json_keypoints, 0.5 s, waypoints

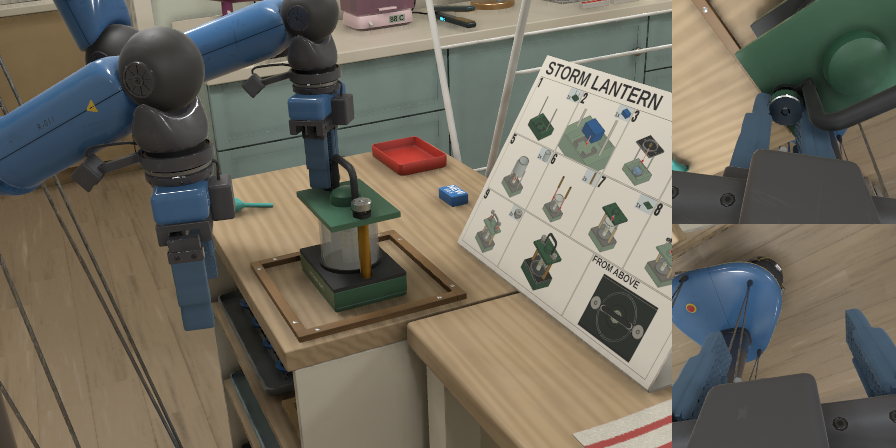R 312 -334 160, 1 0 -100, 0 -100 0, 94. L 465 5 143, 0 0 -100, -44 -90 0, 23. Base. Camera 404 -1067 539, 6 91 -40, 99 -10 -8
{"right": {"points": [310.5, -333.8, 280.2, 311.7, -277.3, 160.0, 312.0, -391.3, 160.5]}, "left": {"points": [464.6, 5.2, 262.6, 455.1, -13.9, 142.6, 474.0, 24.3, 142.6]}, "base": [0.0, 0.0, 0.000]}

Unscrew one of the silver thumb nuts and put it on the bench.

{"right": {"points": [311.9, -333.9, 279.8, 311.9, -276.9, 159.8, 311.9, -390.9, 159.8]}, "left": {"points": [469.3, 10.0, 263.0, 444.1, -0.4, 143.0, 494.6, 20.3, 143.0]}, "base": [0.1, 0.3, 0.000]}
